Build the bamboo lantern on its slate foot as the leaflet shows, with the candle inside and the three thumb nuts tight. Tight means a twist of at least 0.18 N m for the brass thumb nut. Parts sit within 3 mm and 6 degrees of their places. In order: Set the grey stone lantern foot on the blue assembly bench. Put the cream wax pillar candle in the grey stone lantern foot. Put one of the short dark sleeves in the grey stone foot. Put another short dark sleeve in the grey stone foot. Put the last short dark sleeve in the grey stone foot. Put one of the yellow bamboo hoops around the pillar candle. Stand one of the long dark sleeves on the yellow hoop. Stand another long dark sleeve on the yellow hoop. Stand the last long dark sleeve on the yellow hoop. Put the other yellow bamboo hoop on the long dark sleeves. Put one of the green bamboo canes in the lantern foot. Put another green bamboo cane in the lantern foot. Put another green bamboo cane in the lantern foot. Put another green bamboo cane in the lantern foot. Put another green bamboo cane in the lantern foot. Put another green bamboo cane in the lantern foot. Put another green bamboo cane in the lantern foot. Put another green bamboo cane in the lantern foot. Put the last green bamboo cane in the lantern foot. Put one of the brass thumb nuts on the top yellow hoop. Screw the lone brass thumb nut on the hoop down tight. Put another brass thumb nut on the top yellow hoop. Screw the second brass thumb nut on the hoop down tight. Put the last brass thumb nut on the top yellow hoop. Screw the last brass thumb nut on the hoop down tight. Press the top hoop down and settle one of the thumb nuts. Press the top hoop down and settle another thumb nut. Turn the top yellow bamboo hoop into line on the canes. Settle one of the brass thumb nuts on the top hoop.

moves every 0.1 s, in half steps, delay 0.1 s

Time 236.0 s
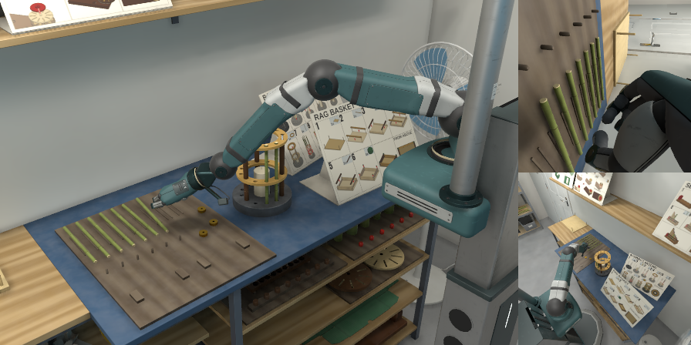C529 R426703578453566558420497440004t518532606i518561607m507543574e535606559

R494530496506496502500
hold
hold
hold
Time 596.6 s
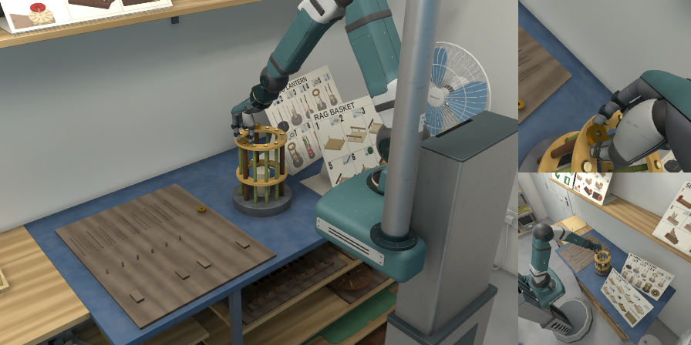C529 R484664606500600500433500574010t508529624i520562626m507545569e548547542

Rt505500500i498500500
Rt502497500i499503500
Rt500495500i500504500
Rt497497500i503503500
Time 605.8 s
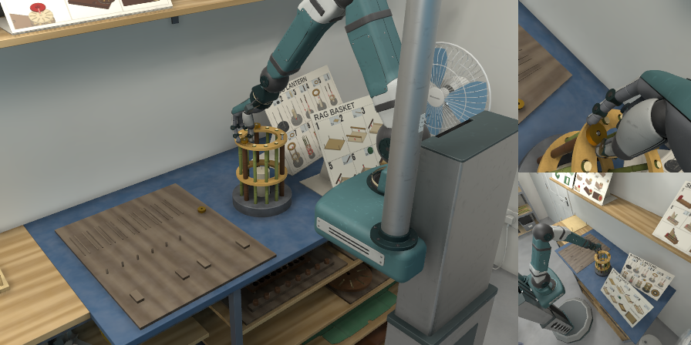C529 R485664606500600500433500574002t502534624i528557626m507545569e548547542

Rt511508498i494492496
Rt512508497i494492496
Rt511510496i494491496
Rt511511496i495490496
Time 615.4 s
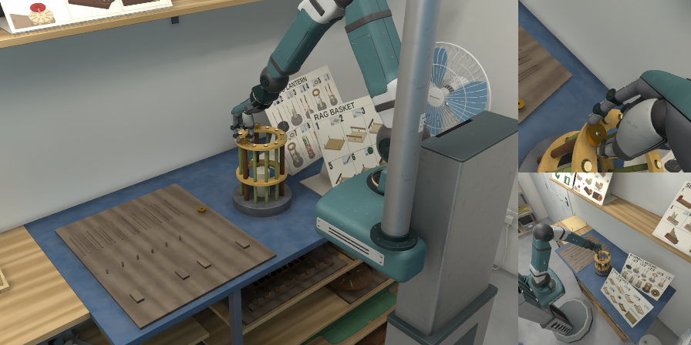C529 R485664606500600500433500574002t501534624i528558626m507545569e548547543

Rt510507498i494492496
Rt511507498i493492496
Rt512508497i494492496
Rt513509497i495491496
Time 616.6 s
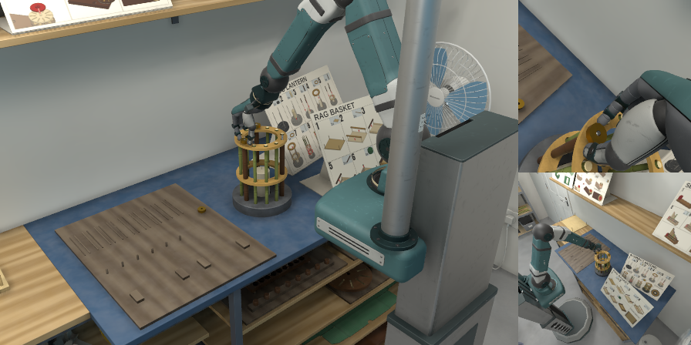C529 R485664606500600500433500574017t514524624i516567626m507545569e548547543

Rt486508500i513493500
Rt492508500i507492500
Rt501510499i500491498
Rt508511499i494488497
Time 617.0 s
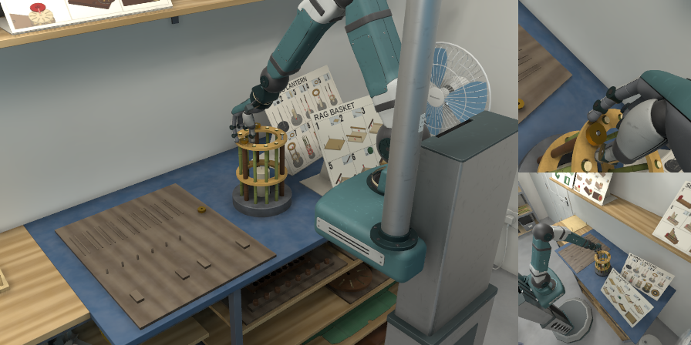C529 R485664606500600500433500574008t498530624i531561626m507545569e548547543

Rt510511498i493488496
R500500500t510506500i494492498
Rt510506500
Rt511506499i494493497
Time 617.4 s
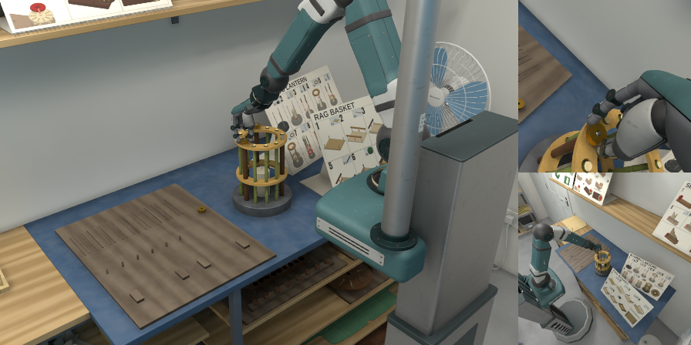C529 R485664606500600500433500574001t501535624i528557626m507545569e548547543

Rt512506498i494492496
Rt513507498i494492496
Rt513508497i494491496
Rt513510497i495491496
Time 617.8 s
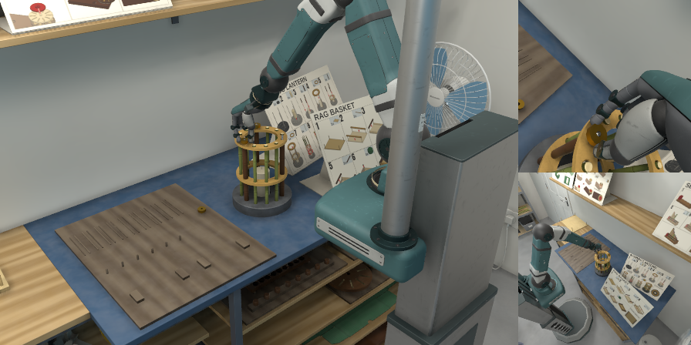C529 R484664606500600500432500574007t504531624i523560626m507545569e548547543

Ri496490496
Rt511511497
Rt506508498i498492498
Rt505500499i499500499
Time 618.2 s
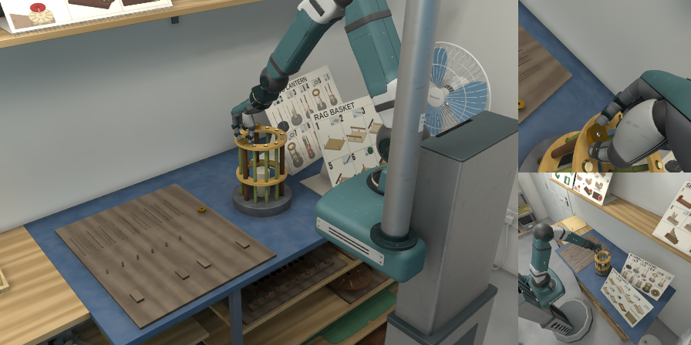C529 R484664606500600500432500574010t510529624i517563626m507545569e548547543

Rt504495500i499505500
hold
hold
hold
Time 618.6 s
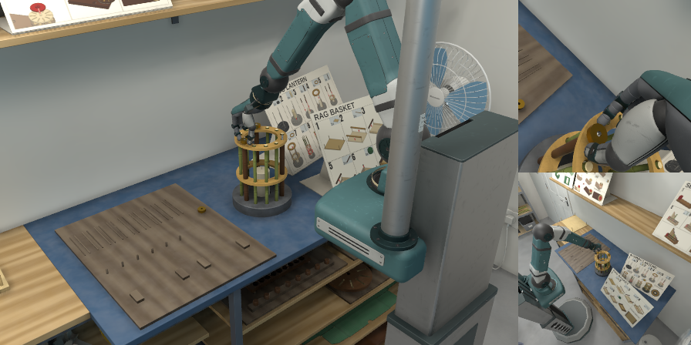C529 R484664606500600500432500574016t514525624i516567625m507545569e548547543

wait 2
Rt501501500i500501500m500500502
Rt501501501m499500502
Rm499500502
R500494500t501499501i500502500m500500502
R500478500
R496466498t500499500m500499501
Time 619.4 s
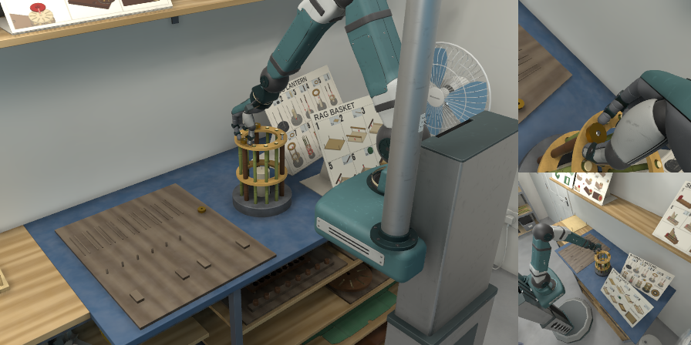C529 R485664606500600500433500574018t515524625i516569626m506545572e548547542

R488468497500498500500m500499501
R470492495500494500500t500499500i500501500
R449536490500490500500i499501500m500499501
R433572487500488500500m500499501
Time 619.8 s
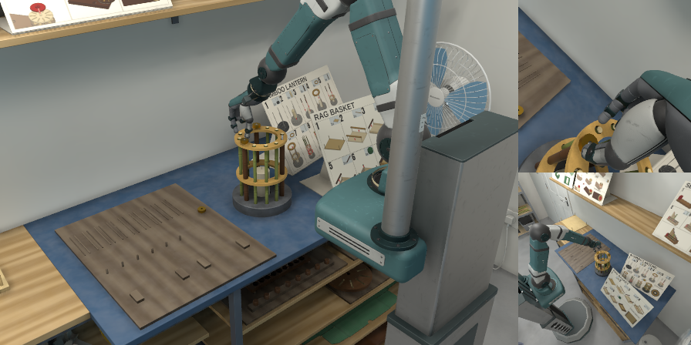C529 R482658605500600500431500573019t515523625i516570626m506544573e549546540

R427586485500488500500
R425586484500488500500t500499500i500501500
R425586484500488500500
R427588483500488502500
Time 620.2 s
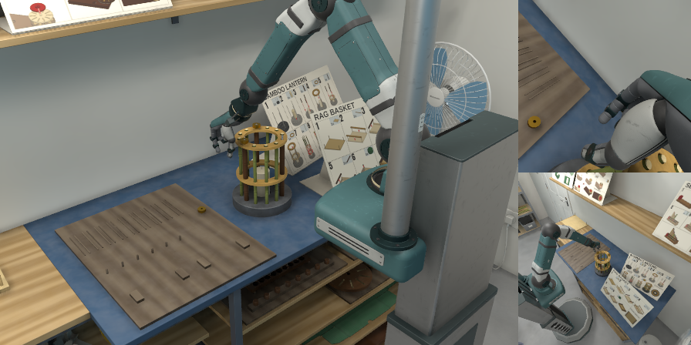C529 R467675603501600500425501566020t515523625i515571626m506543574e535556548

R431592483502490502500
R443592487502492502500
R461588490500494502500
R480574493
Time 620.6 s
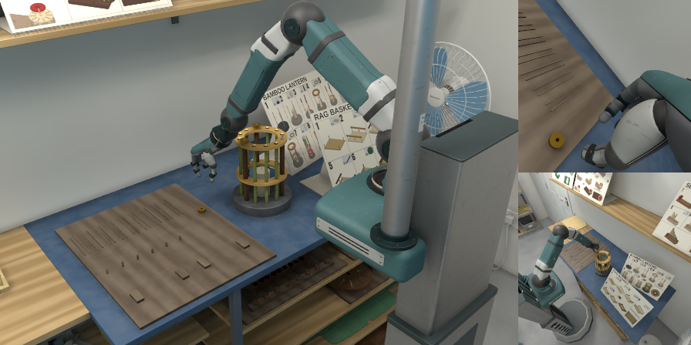C529 R453694600501600500420501560021t515522625i515572626m506543574e521571554

R490556496
R496534500
R500514500
hold
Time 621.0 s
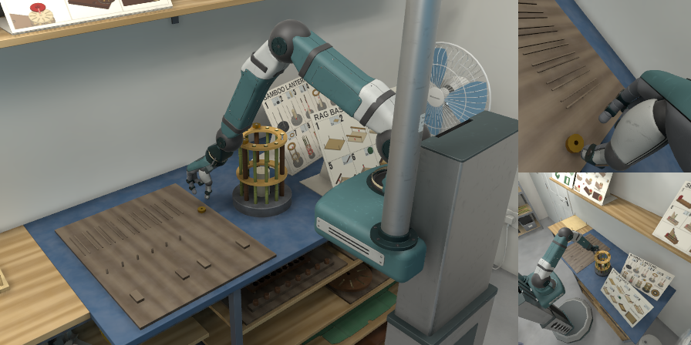C529 R450706599500600500419500559021t515522625i515572626m506543574e515580557

hold
hold
R500514500
R500530500
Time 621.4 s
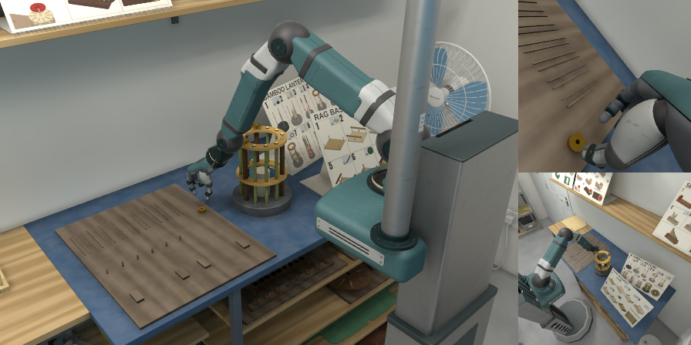C529 R451707599500600500419500559021t515522625i515572626m506543574e515580557

R500540500
R500544500
R500536500
R500526500
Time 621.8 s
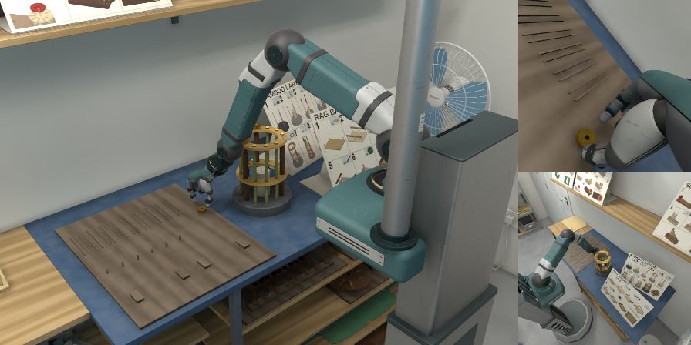C529 R450714599500600500419500559021t515522625i515572626m506543574e512586559

R500518500
R500514500
hold
R500504500
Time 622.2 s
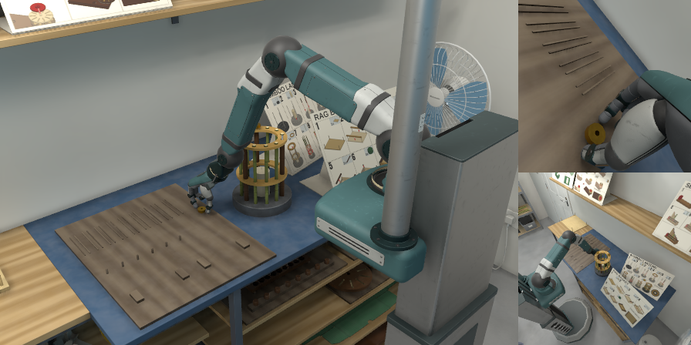C529 R450719599500600500419500559021t515522625i515572626m506543574e511590559

Rt500508500i500493500
Rt500514500i500487500
Ri501487500
Rt500505499i500495499
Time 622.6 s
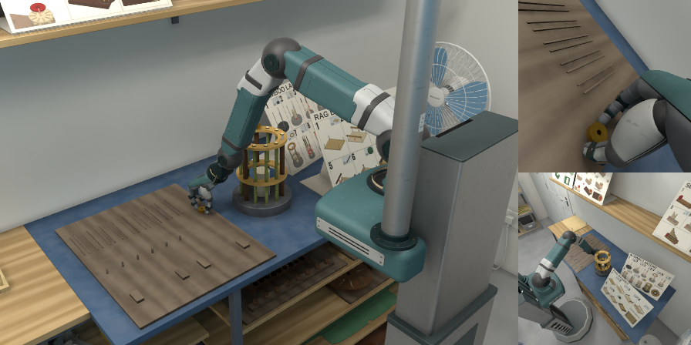C529 R450719599500600500419500559012t515528625i515566626m506543574e511590560

Rt501508497i501493497m500500498
Rt501511496i502489496m500500497
Rm500500497
Rt501513497i502488497m500500497
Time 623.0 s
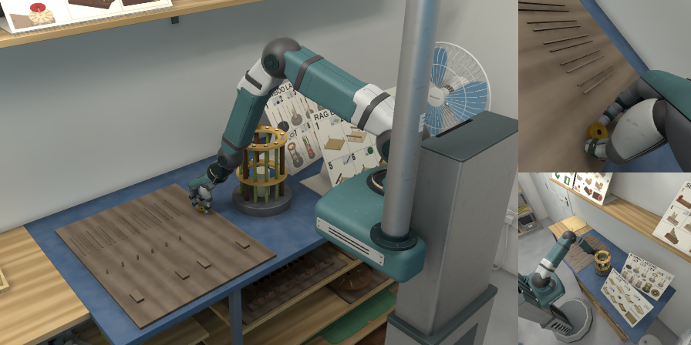C529 R450719599500600500419500559010t515529625i515565626m506544573e511590560

Rm500500497
Rm500500497
hold
Rm500500497
